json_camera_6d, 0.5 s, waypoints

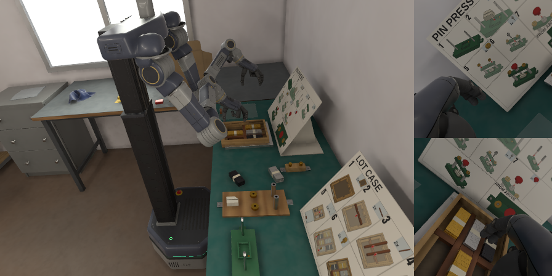R 137 -95 1308, 12 81 57, 99 -7 -10, 84, tips 15 -3 124, 24 96 126, 6 96 125, -10 41 63, -22 40 57. L 249 -307 1462, 16 82 55, -94 -4 34, 83, tips 15 2 124, 24 -96 126, 6 -96 125, -10 -40 66, -22 -39 60. Base. Camera 782, -12 -82 -56
{"right": {"position": [0.137, -0.095, 1.308], "rotation": [0.037, -0.577, 0.816, 0.992, -0.074, -0.098], "gripper": 0.084, "thumb": [0.015, -0.003, 0.124], "index": [0.024, 0.096, 0.126], "middle": [0.006, 0.096, 0.125], "ring": [-0.010, 0.041, 0.063], "little": [-0.022, 0.040, 0.057]}, "left": {"position": [0.249, -0.307, 1.462], "rotation": [-0.300, 0.568, -0.766, -0.940, -0.043, 0.337], "gripper": 0.083, "thumb": [0.015, 0.002, 0.124], "index": [0.024, -0.096, 0.126], "middle": [0.006, -0.096, 0.125], "ring": [-0.010, -0.040, 0.066], "little": [-0.022, -0.039, 0.060]}, "base": [0.000, 0.000, 0.000]}

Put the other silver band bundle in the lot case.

{"right": {"position": [0.138, -0.097, 1.307], "rotation": [0.037, -0.576, 0.817, 0.992, -0.074, -0.098], "gripper": 0.084, "thumb": [0.015, -0.003, 0.124], "index": [0.024, 0.097, 0.126], "middle": [0.006, 0.095, 0.125], "ring": [-0.010, 0.040, 0.065], "little": [-0.022, 0.040, 0.059]}, "left": {"position": [0.250, -0.306, 1.462], "rotation": [-0.300, 0.568, -0.766, -0.940, -0.043, 0.337], "gripper": 0.083, "thumb": [0.015, 0.001, 0.124], "index": [0.024, -0.096, 0.126], "middle": [0.006, -0.096, 0.125], "ring": [-0.010, -0.040, 0.065], "little": [-0.021, -0.039, 0.060]}, "base": [-0.006, 0.000, 0.000]}
